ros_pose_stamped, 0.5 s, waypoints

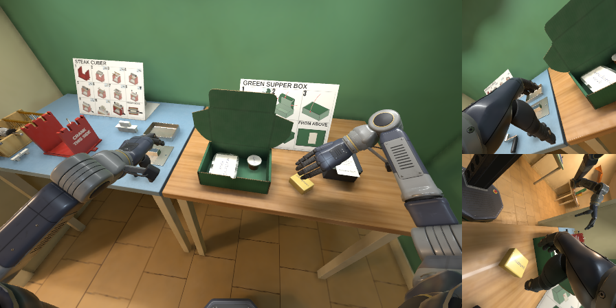R 520 -286 972, 36 21 -91, -51 86 0, 81, tips 15 -1 125, 21 95 126, 4 95 126, -13 96 122, -28 96 106. L 495 232 1051, 37 -4 -93, -92 8 -38, 96, tips 15 13 123, 21 -106 124, 4 -107 125, -12 -107 121, -28 -104 102. Base. Head 0 45. Camera 115 0 1459, 71 0 -71, 0 -100 0
right_pose: {position: {x: 0.5205, y: -0.2864, z: 0.9719}, orientation: {x: -0.260, y: 0.941, z: 0.056, w: 0.207}}
right_gripper: {position: 0.0807}
right_thumb: {thumb_x: 0.0148, thumb_y: -0.0011, thumb_z: 0.1247}
right_index: {index_x: 0.0210, index_y: 0.0947, index_z: 0.1258}
right_middle: {middle_x: 0.0039, middle_y: 0.0946, middle_z: 0.1256}
right_ring: {ring_x: -0.0126, ring_y: 0.0957, ring_z: 0.1219}
right_little: {little_x: -0.0280, little_y: 0.0964, little_z: 0.1063}
left_pose: {position: {x: 0.4950, y: 0.2323, z: 1.0506}, orientation: {x: -0.664, y: 0.723, z: -0.142, w: 0.128}}
left_gripper: {position: 0.0960}
left_thumb: {thumb_x: 0.0153, thumb_y: 0.0127, thumb_z: 0.1229}
left_index: {index_x: 0.0214, index_y: -0.1057, index_z: 0.1240}
left_middle: {middle_x: 0.0037, middle_y: -0.1065, middle_z: 0.1251}
left_ring: {ring_x: -0.0125, ring_y: -0.1071, ring_z: 0.1214}
left_little: {little_x: -0.0283, little_y: -0.1040, little_z: 0.1025}
base: {forward: 0.0000, left: 0.0000, turn_left: 0.000}
head: {pan: -0.001, tilt: 0.785}

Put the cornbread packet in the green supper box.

right_pose: {position: {x: 0.5251, y: -0.2835, z: 0.9317}, orientation: {x: -0.264, y: 0.940, z: 0.057, w: 0.207}}
right_gripper: {position: 0.0827}
right_thumb: {thumb_x: 0.0149, thumb_y: -0.0022, thumb_z: 0.1246}
right_index: {index_x: 0.0210, index_y: 0.0955, index_z: 0.1257}
right_middle: {middle_x: 0.0039, middle_y: 0.0957, middle_z: 0.1256}
right_ring: {ring_x: -0.0126, ring_y: 0.0967, ring_z: 0.1218}
right_little: {little_x: -0.0279, little_y: 0.0974, little_z: 0.1058}
left_pose: {position: {x: 0.4952, y: 0.2320, z: 1.0505}, orientation: {x: -0.664, y: 0.723, z: -0.142, w: 0.128}}
left_thumb: {thumb_x: 0.0152, thumb_y: 0.0126, thumb_z: 0.1229}
left_index: {index_x: 0.0213, index_y: -0.1056, index_z: 0.1240}
left_middle: {middle_x: 0.0036, middle_y: -0.1063, middle_z: 0.1251}
left_ring: {ring_x: -0.0125, ring_y: -0.1069, ring_z: 0.1215}
left_little: {little_x: -0.0282, little_y: -0.1036, little_z: 0.1028}
